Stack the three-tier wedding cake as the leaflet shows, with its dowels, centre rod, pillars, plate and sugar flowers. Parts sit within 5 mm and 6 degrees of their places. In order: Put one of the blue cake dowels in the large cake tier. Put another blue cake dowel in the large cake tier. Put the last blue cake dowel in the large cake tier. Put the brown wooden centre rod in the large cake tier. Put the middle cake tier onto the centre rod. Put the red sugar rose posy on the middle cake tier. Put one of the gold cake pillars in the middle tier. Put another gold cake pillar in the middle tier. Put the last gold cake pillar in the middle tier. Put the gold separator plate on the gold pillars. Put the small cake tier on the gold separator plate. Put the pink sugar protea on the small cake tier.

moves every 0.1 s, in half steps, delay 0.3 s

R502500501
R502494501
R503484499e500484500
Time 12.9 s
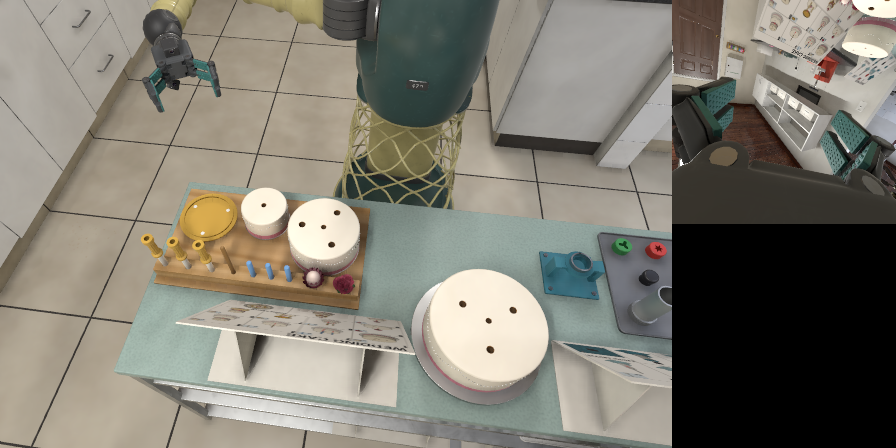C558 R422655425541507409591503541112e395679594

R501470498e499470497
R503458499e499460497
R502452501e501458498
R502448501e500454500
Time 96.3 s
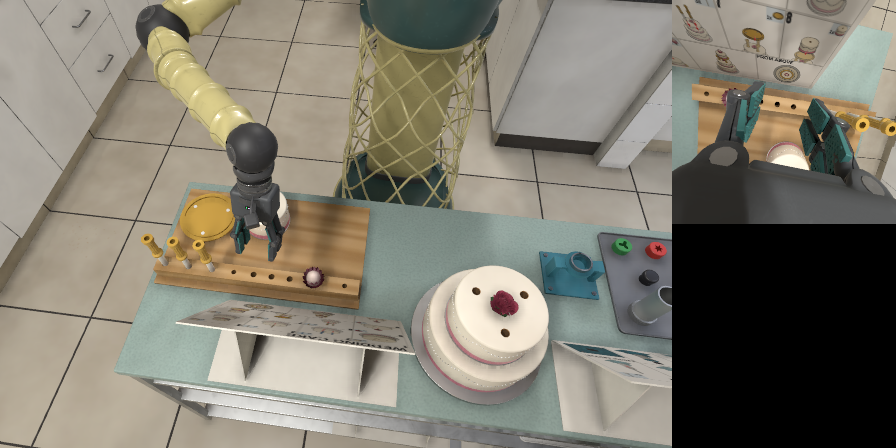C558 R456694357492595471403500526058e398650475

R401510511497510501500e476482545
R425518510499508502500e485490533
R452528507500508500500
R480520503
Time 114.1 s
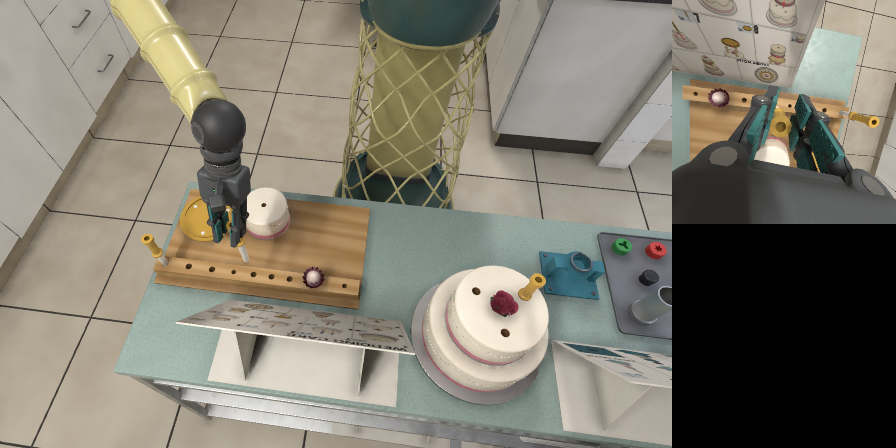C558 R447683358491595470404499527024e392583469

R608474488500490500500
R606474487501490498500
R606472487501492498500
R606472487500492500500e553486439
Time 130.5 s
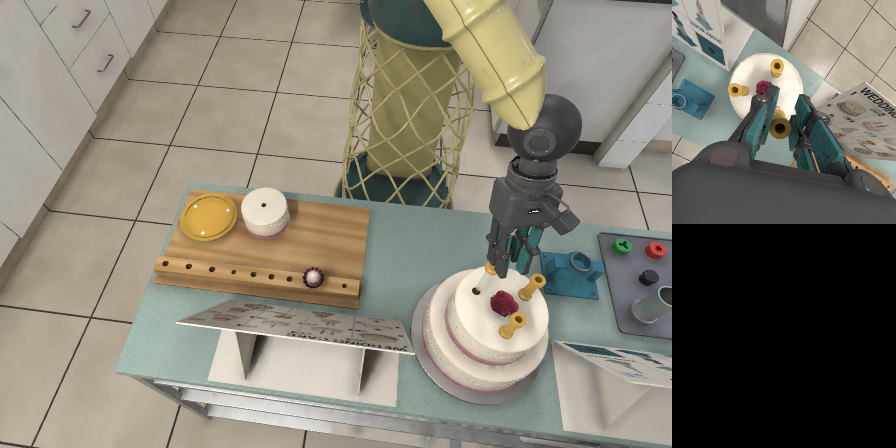C558 R570656328505595468401500483024e495535415

R500532500
R501546503e517518489
R499562502e523524485
R501570503e522532483
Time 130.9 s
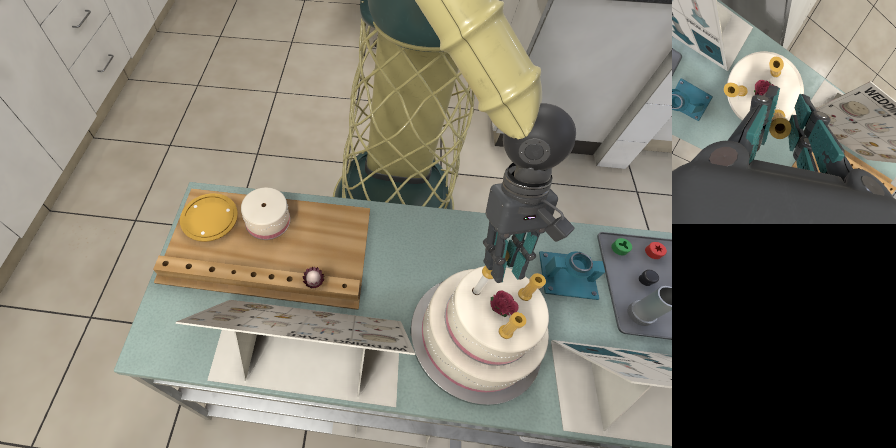C558 R570661328505595468401500483024e496537414

R502568501e522534483
R502552501
R501536503
R499516502
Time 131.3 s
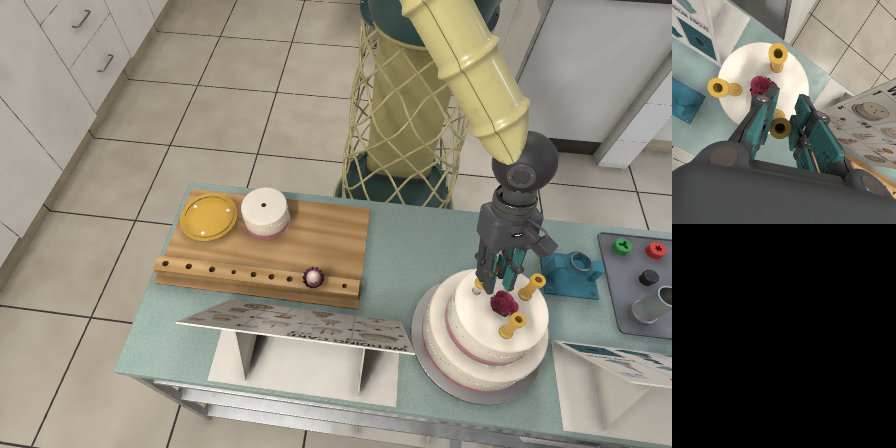C558 R570674328505595468401500483024e499543411

hold
hold
hold
R503500503
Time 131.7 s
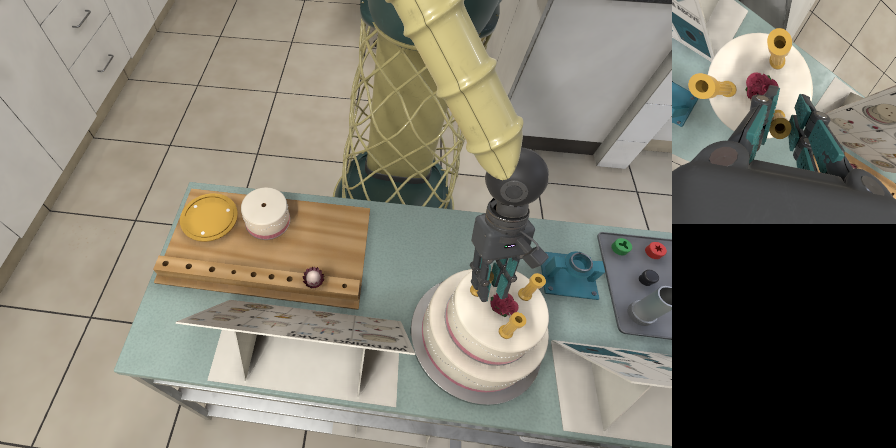C558 R570681328505595468401500483024e502547409

R504500506
R503500508
R505500508
hold
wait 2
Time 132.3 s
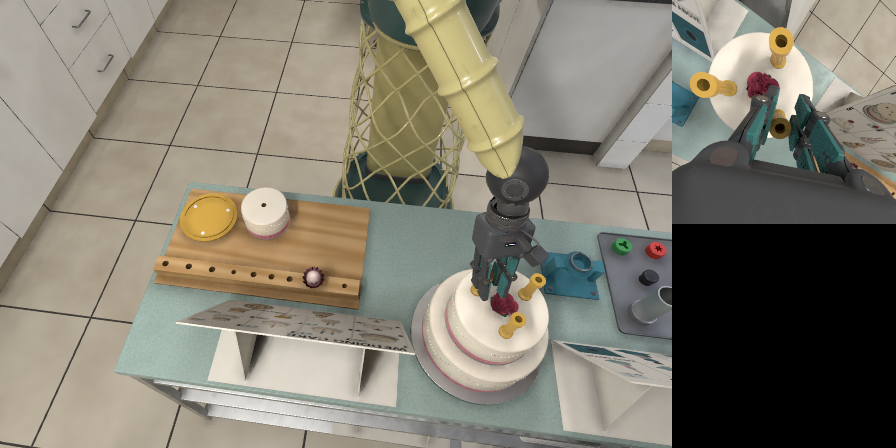C558 R571681329505594467401499483024e503546409

R501500503501500498520
hold
hold
R500498500
hold
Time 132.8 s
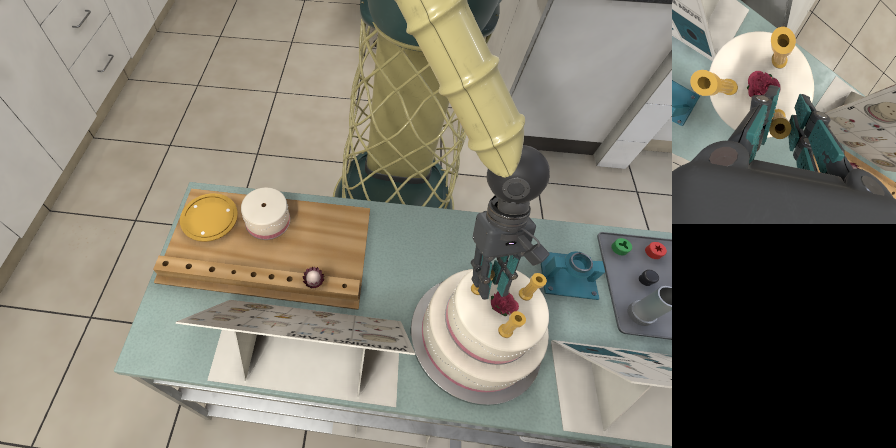C558 R571681329505594468401499483024e503546409

hold
hold
hold
hold
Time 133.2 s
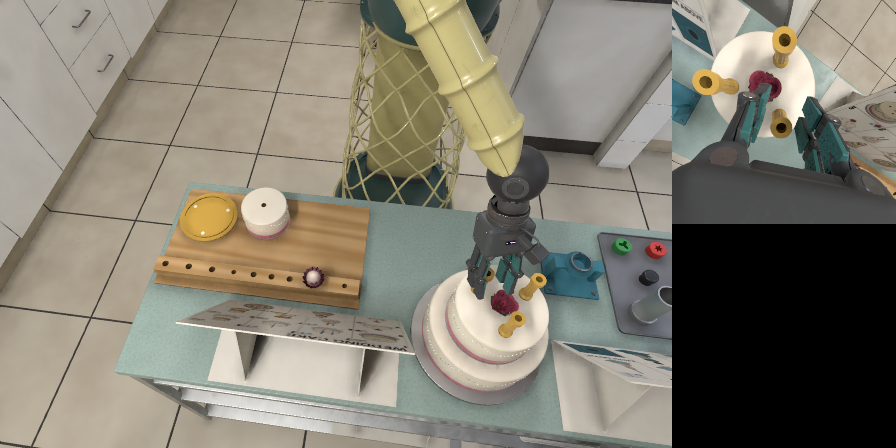C558 R571681329506595468401500483044e502546409

Re482512495
Re465524491
R498498499500502500487e461526491
R498476499500504500500e471502502
R496452505501508498500e480474514
R475450520500518496500
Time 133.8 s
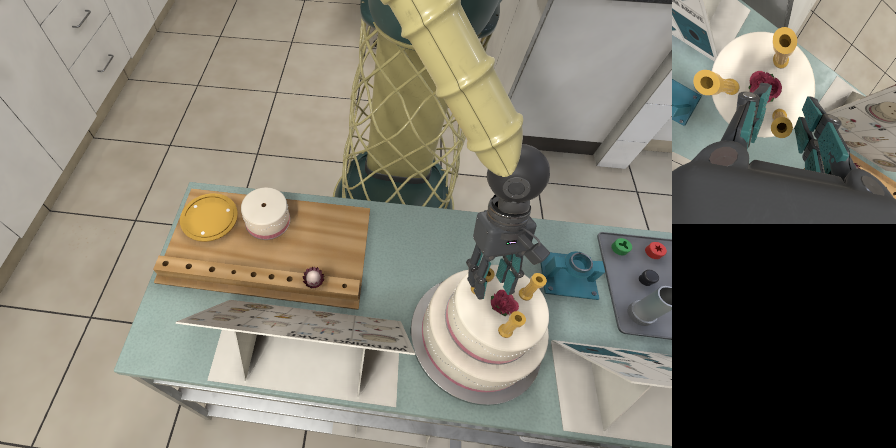C558 R571681329505595468401500483044e499549408

R448468534501528492500
R425498546502532490500
R412522552503532493500e467462526
R411530554502528494500e474466524
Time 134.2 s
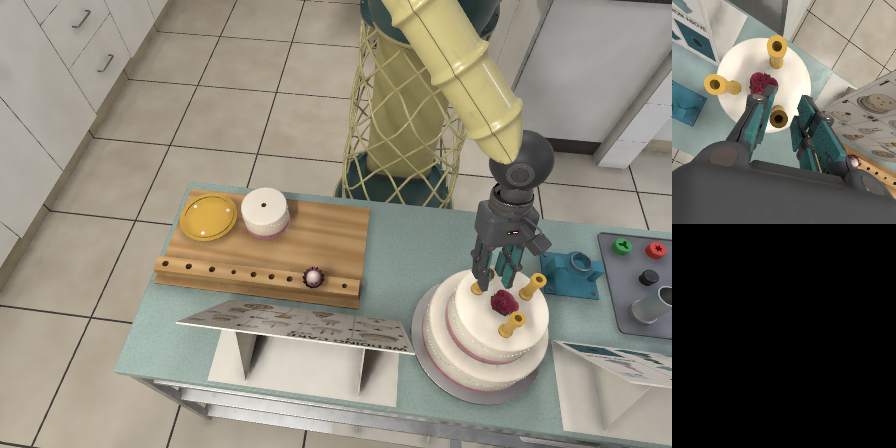C558 R569673331505594467400502491031e493545411

R416530556502528494500e474470522
R414530557501530492500e474472522
R410530556501528492500e475476520
R410532556503528493500
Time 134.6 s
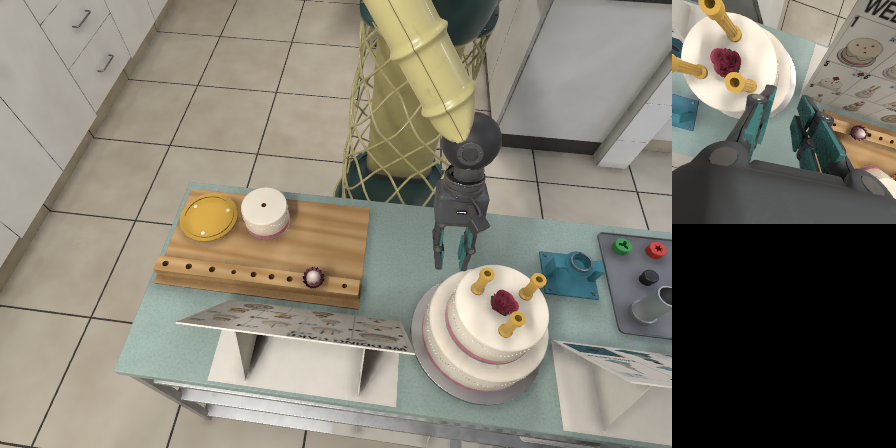C558 R553675340503594467401507511031e486536416

R413530554502528494500
R413532554500530494500
R413530554500530494500e449502515
R412532556500530494500
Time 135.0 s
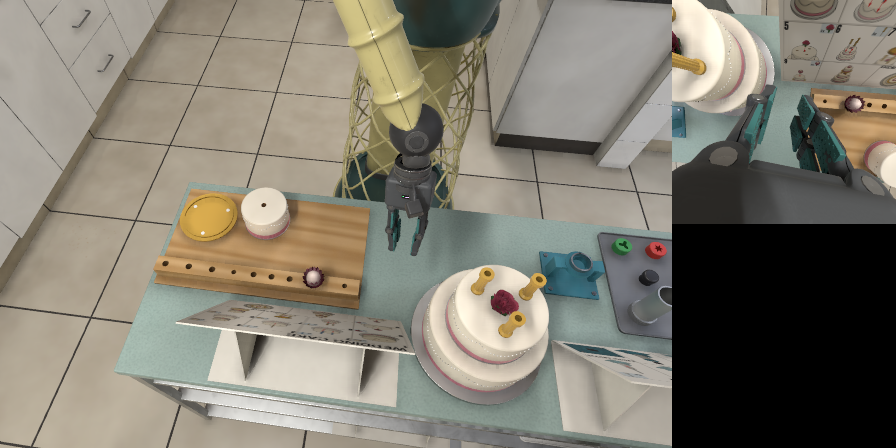C558 R532683354502594467407514535031e480531421

R412532556501528492500
R412532556501528492500
R412532556500528494500
R412530556500528494500e382546545
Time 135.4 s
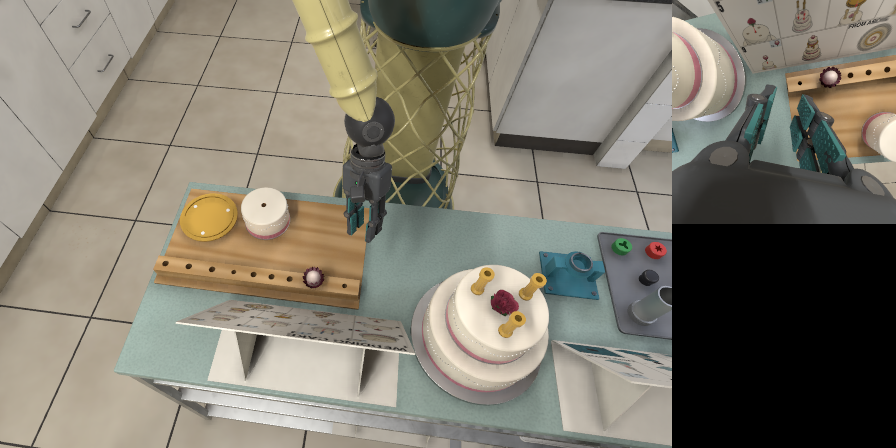C558 R512689366500594467418519554031e467531425

R415530555500528494500
R412532556500530494500
R412532556498530493500
R415530555498528493500e397550574
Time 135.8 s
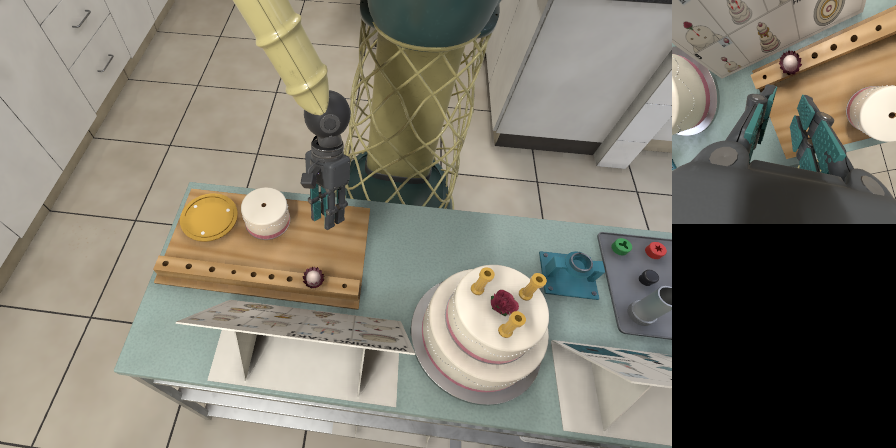C558 R493696378499594467433524570031e441540433

R413530554500528494500e406548577
R413530554498528493500
R415530555498528493500
R414532557498530493500
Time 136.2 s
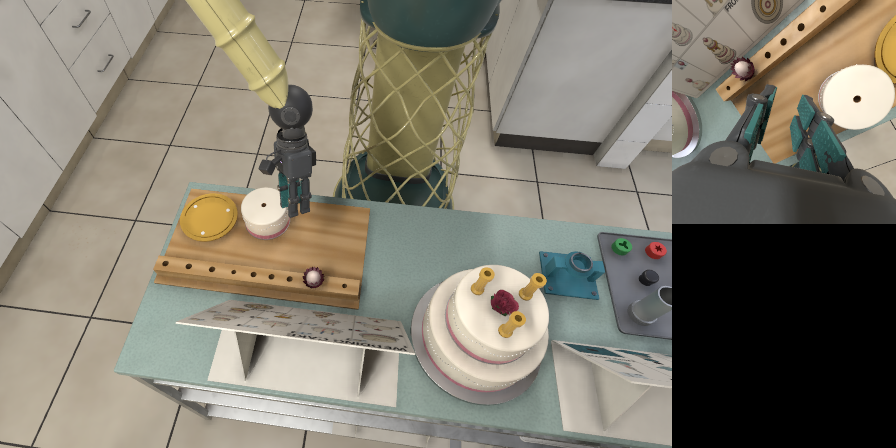C558 R476702388497594467449527581031e417551447

R415530555498530493500
R413530554498528493500e435542602
R412530556498528493500e443544604
R412530556498528493500e452542604
